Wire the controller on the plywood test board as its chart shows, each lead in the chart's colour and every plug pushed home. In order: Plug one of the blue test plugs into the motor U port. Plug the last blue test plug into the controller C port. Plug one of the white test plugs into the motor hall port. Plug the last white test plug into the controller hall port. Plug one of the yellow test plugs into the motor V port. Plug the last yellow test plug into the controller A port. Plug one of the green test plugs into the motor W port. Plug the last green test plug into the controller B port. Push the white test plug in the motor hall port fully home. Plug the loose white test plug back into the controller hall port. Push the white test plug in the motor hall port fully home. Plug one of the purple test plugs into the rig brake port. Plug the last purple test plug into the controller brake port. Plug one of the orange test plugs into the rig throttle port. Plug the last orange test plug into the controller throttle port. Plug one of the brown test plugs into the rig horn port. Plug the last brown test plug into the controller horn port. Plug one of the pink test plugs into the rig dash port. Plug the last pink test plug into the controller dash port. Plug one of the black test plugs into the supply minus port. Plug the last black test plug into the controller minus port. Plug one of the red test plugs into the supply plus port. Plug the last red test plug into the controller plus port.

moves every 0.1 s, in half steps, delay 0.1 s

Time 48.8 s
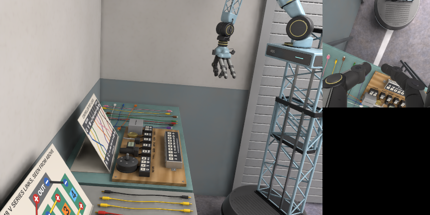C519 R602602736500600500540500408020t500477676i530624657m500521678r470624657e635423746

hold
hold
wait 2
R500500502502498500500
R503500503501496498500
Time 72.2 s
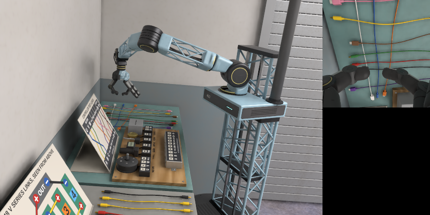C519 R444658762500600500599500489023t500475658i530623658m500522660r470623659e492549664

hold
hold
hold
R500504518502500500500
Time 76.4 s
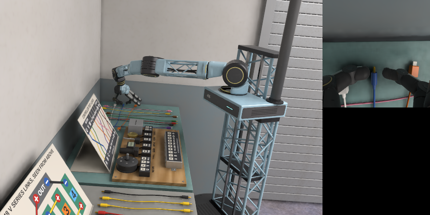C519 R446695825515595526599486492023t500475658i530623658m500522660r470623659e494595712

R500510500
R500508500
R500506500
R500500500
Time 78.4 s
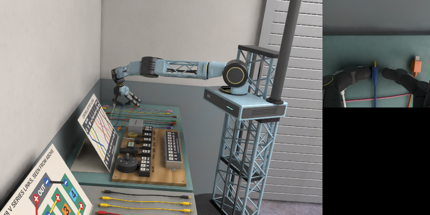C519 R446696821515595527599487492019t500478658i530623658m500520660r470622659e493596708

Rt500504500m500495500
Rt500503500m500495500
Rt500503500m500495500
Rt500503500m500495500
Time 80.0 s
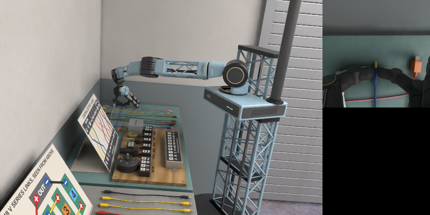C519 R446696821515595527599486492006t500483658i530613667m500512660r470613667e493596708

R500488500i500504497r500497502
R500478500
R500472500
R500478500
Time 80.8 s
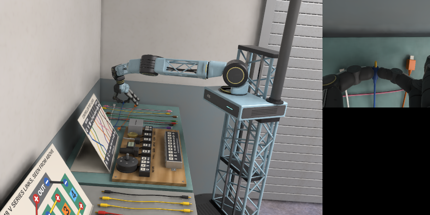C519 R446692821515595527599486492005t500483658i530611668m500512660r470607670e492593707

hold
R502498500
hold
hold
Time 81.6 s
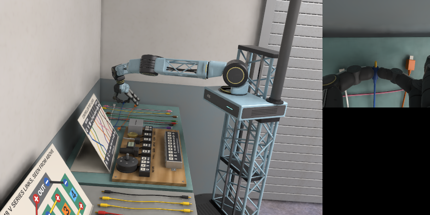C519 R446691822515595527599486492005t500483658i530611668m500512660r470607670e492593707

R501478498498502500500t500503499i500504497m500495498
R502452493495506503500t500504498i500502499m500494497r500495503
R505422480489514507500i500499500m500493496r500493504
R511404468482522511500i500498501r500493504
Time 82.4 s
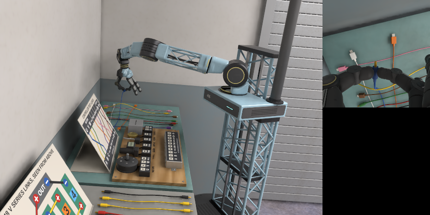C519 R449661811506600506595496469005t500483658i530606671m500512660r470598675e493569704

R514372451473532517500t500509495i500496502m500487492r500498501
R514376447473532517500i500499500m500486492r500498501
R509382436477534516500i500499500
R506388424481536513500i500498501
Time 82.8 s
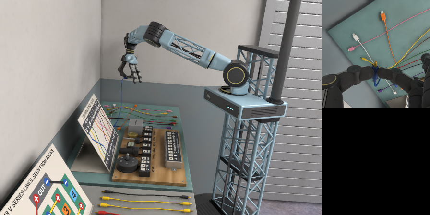C519 R451634800491599489585502447005t500483658i530602673m500512660r470595676e497546702

R500396409486538512500i500496502
R498402403489540513500
R498404402491540513500
R498404402490540511500t500510494i500498501
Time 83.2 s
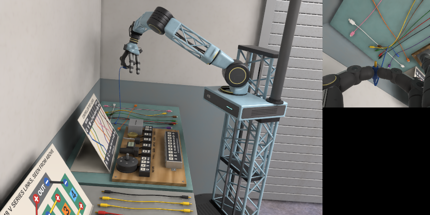C519 R450613780476596485565504424005t500483658i530599675m500512660r470595676e503526685

R498408402490540511500e542432397
R496410404490538511500e546438396
R496416408492536510500
R497420414492534510500
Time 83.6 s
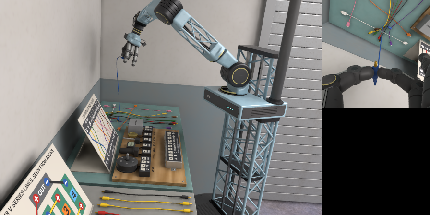C519 R449593760464593489540504408005t500483658i530597676m500512660r470595676e512510663

R498424418492532510500
R497426422494530510500
R497434424494530508500
R503476423494528501500e534500413
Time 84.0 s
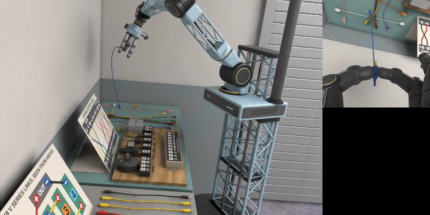C519 R449578745455589494519503402005t500483658i530597676m500512660r470595676e524500643

R506530426496526493500e512526415
R508584451499516486500e483542442
R512618481499506482500e461552477
R516634498499500480500t500508495i500498500m500487493e450560496
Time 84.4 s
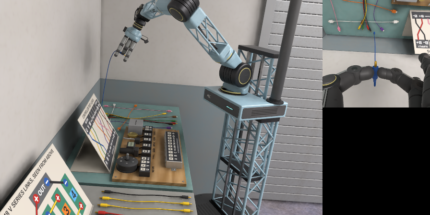C519 R451586730459591500500500400005t500483658i530597676m500512660r470595676e528503626

R514634499499500480500t500509494m500486492
R515632494501500479500i500498500
R515632494501500479500
R516632496501500479500
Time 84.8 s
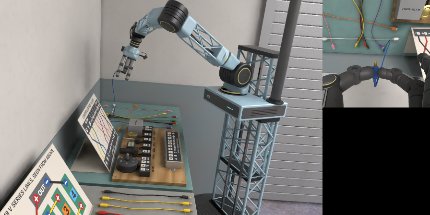C519 R454615729474596500500500400005t500483658i530595676m500512660r470595676e517517626

R515632494501500479500e449584501
R515632494499500480500e451588502
R515632494499500480500e456586505
R514616497500500484500e464578505
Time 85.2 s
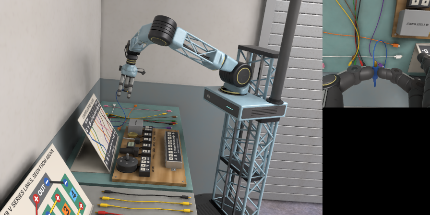C519 R457644728489599499500499400005t500483658i530595676m500512660r470595676e506534626

R512596497500500485500
R510570498501500489500
R506550499500500494500t500509495i500500501m500487493
R504526499m500486492
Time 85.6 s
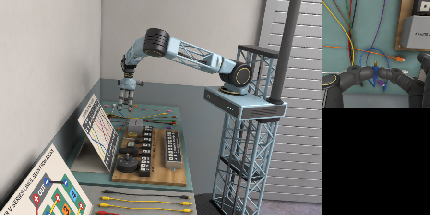C519 R460662727499600499500499400005t500483658i530595676m500512660r470595676e500549627

R502510500500500498500t500507496i500499501m500490495r500499500
Rt500505497m500493496
hold
hold
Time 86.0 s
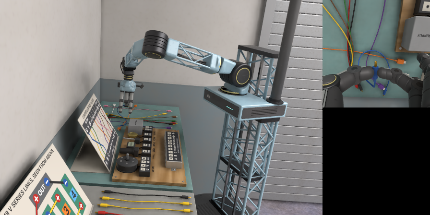C519 R460665727500600499500499400005t500483658i530594677m500512661r470594677e499551628

B499500500
B493500500
B483500500
B473500500
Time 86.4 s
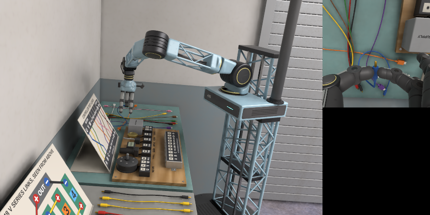C519 R462666728501600499500499400005t500483658i530594677m500512661r470594676e500551628

B463500500
B455500500
B448500500
B442500501
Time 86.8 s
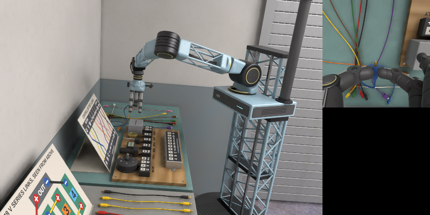C519 R475665734500600499500499400005t500483658i530594677m500512661r470594676e514551634

B436500501
B433500500
B431500500
B431500501
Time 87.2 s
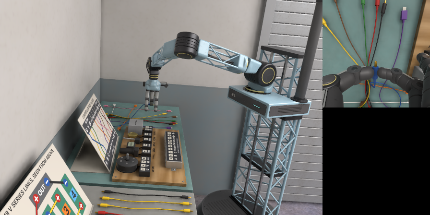C519 R503665746500600499500499400005t500483658i530594677m500512661r470594676e538551645

B432500501
B435500500
B440500500
B446500500
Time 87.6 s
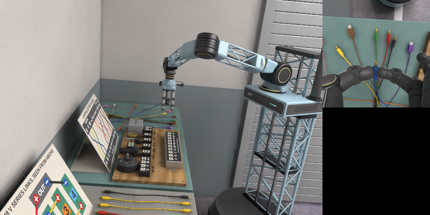C519 R529665757500600499500499400005t500483658i530594677m500512661r470594676e565551656

B453500500
B461500500
B470500500
B480500500
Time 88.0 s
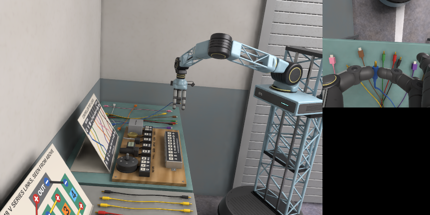C519 R545665764500600499500499400005t500483658i530594677m500512661r470594676e584551665

B490500500
hold
hold
hold
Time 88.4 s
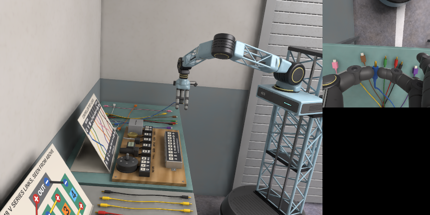C519 R550665766500600499500499400005t500483658i530594677m500512661r470594676e589551667

hold
hold
R513512501500500506500
R525526502500500516500
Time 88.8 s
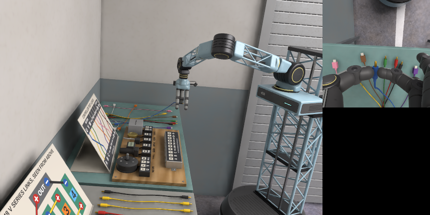C519 R550666766500600499500499400005t500483658i530594677m500512661r470594676e589551667

R540542502500500527500i500501499r500501500
R548552501500500533500t500506496m500491495
R554558503500500535500t500507496m500490494e497476530
R554558503500500533500t500508495m500488493e489494538
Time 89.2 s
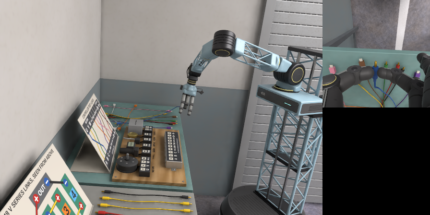C519 R558675766480598499500499400005t500483658i530594676m500512661r470595676e589547668

R550560504500500533500t500509495m500486492e480526534
R542566502500500535500t500509494m500486491
R533572502500500535500t500510494m500485491
R525582502501500537500
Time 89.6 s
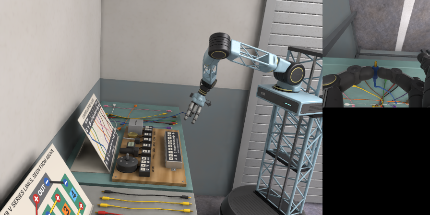C519 R566687766459591499500499400005t500483658i530595676m500512660r470595676e585552676

R517594502499500539500e465628550
R509592502497496538500e469618574
R499580502494494534500e478604584
R493564504492494527500e485584572
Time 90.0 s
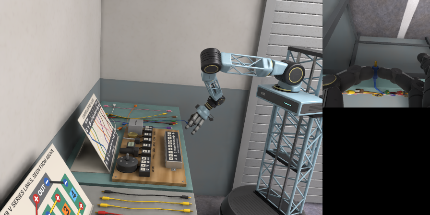C519 R569707767435576498502499400005t500483658i530595676m500512660r470595676e579575687

R492548500492494518500
R493528498495496512500
hold
Rt500509495i500499500m500487493
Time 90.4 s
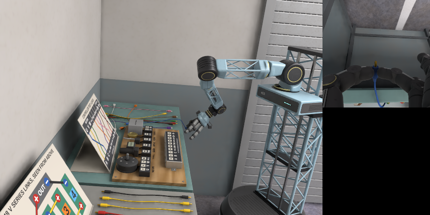C519 R568716767426567493505495400005t500483658i530595676m500512661r470595676e577589699

Rt500506496i500499501m500491495r500499500
Rt500505497m500493496
Rt500502499m500496499
Rt500499500i500500499m500499500r500501500
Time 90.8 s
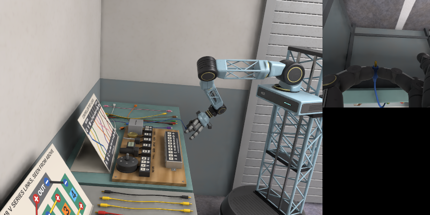C519 R568716767426567493505495400005t500483658i530594677m500512661r470594677e577589699

R500498500i500500499m500501500
Rt500499500
Rt500498500m500502500
Rt500496500i500512495m500505500r500512494
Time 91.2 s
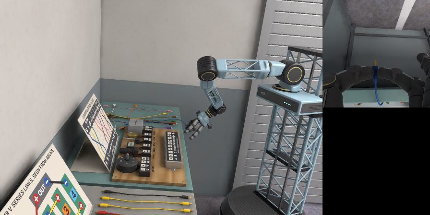C519 R568715767426567493505495400006t500483658i530594676m500512661r470595676e577589699

Rt500494500i500521488m500508500r500517491
Rt500491500i500519489m500510499r500521487
Rt500492500i500516489m500510499r500518487
Ri500510493
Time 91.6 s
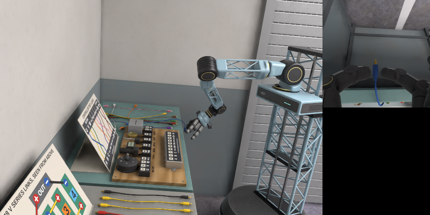C519 R568715767426567493505495400021t500476658i530613666m500521660r470613666e577589699

Ri500508494r500508493
Ri500506495r500505496
hold
hold
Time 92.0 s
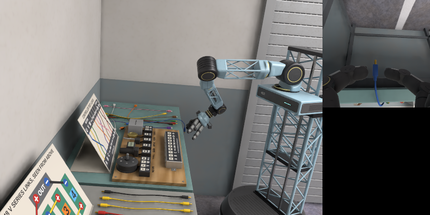C519 R568715767426567493505495400031t500472658i530623659m500526660r470624657e577589699

hold
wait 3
R509492502
R521482503
R525474510501494498500
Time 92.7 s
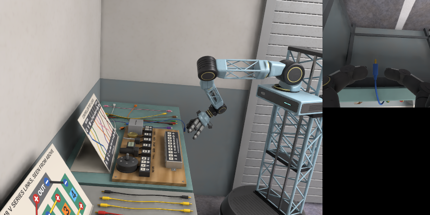C519 R569714767426567493505495400031t500471658i530624657m500526660r470625657e577589699

R521474517504484493500
R514478523507478488500
R508482525507476486500
R506486523507480488500
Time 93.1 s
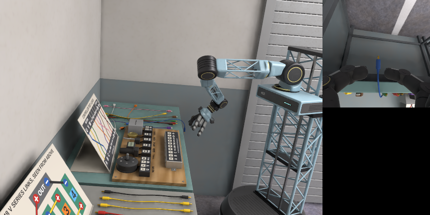C519 R573709771432572487517498401031t500472658i530624657m500526660r470625657e577588699

R505490519506484490500
R500492510503490495500
hold
hold
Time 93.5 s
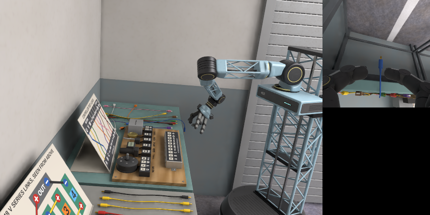C519 R574707774438576482527500404031t500472658i530624657m500526660r470625657e577589699

hold
Rt500498503m500503503
Rt500484513m500518514
Rt500462520m500542520
Rt500446516m500553515
Rt500454507m500546504
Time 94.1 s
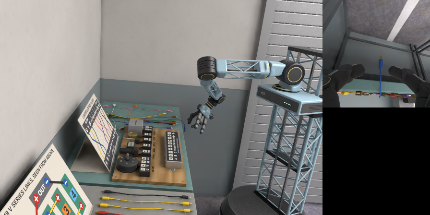C519 R574707774438576483527500404063t500458670i530624657m500544674r470625657e577589699

Rm500526498
Rt500485496m500511498
Rm500504499
Rm500499500
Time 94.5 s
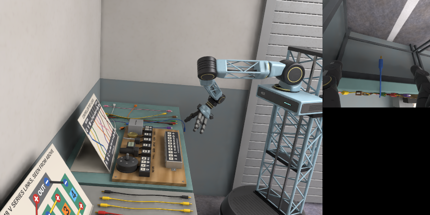C519 R574707774437576483527500404152t500412678i530624657m500589678r470625657e577589699

Rt500498498m500498500
Rt500516505m500485505
Rt500523508m500485505
Rt500523507m500485504
